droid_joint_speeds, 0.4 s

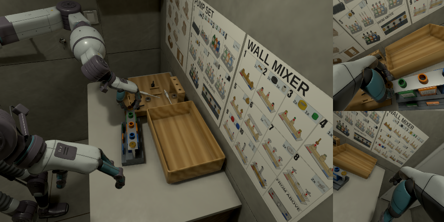R joints 61 60 -17 125 60 -99 38, 612 -354 1210, 1 0 -100, 100 0 1, 119, tips 21 -14 152, 30 130 154, 6 130 154. L joints 108 44 -99 116 50 -84 98, 688 124 1028, -2 -3 -100, -94 -35 2, 24, tips 23 -37 153, 34 -81 154, 9 -81 155. Torso joints 514. Camera 765 -637 1711, 10 72 -69, 99 -11 2

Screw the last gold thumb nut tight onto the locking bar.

[0.01, 0.00, 0.00, 0.02, 0.00, -0.02, 0.02, 0.00, 0.000, 0.000, 0.000, 0.000, 0.000, 0.000, 0.000, 0.000, 0.000, 0.07, -0.21, -0.06, -0.15, 0.26, -0.45, 0.78, 0.85, -0.002, -0.001, 0.000, 0.000, 0.011, 0.000, 0.000, 0.015, 0.000, -0.001]
